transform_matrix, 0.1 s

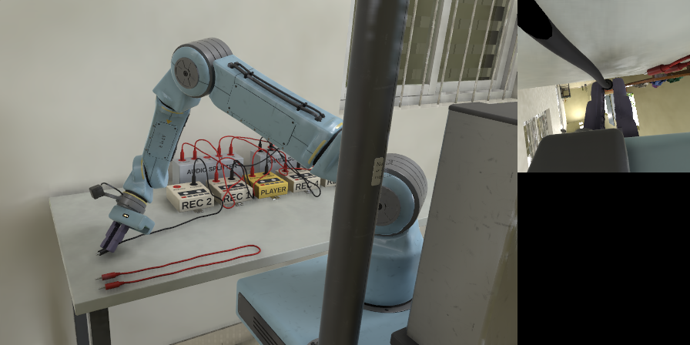R 496 372 27, -33 63 -70, -89 -45 1, 10. Base. Camera -409 529 519, 81 -48 -33, -50 -87 5
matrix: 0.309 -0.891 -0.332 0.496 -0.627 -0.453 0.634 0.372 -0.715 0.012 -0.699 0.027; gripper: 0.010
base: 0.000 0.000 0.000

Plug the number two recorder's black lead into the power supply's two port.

matrix: 0.337 -0.879 -0.336 0.502 -0.643 -0.476 0.600 0.359 -0.688 0.014 -0.726 0.058; gripper: 0.000
